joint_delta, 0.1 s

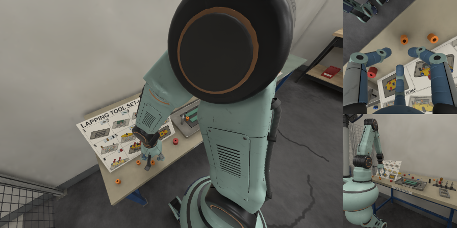R joints -20 10 140 -8 22 4, 280 102 88, 2 0 -100, 92 38 2, 38, tips 0 -27 146, 23 13 147, -23 13 147. Torso joints 287. Base. Camera 35 166 694, 53 -37 -77, -57 -82 0

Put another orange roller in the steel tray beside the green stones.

R471543496488466517499t500500500i500500500m500500500 B500500500
